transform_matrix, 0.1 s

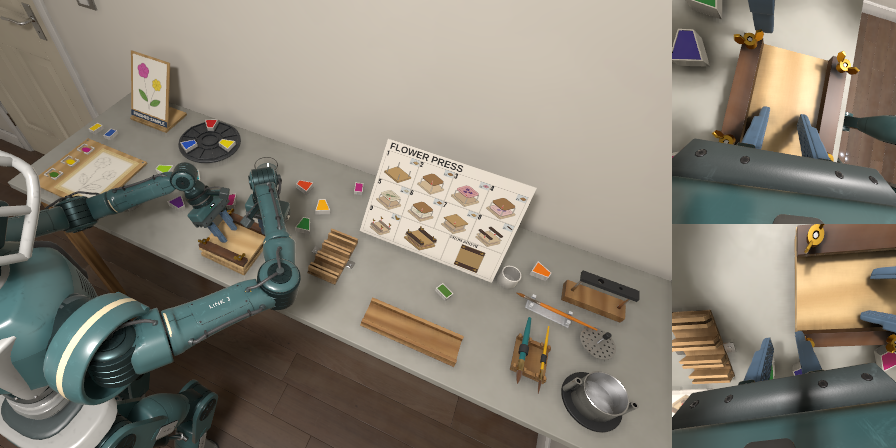R 551 -212 84, 1 -1 -100, -17 99 -1, 32. L 503 -91 58, 0 -48 -88, -100 1 0, 40. Base. Camera -47 -657 1046, 58 24 -78, 43 -90 4
right matrix: -0.986 -0.165 0.009 0.551 -0.166 0.986 -0.010 -0.212 -0.007 -0.012 -1.000 0.084; gripper: 0.032
left matrix: -0.006 -1.000 -0.002 0.503 -0.876 0.007 -0.483 -0.091 0.483 -0.001 -0.876 0.058; gripper: 0.040
base: 0.000 0.000 0.000

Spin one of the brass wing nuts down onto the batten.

right matrix: -0.986 -0.167 0.002 0.548 -0.167 0.986 -0.009 -0.193 -0.001 -0.010 -1.000 0.083
left matrix: -0.003 -1.000 -0.006 0.503 -0.880 0.006 -0.475 -0.091 0.475 0.004 -0.880 0.049
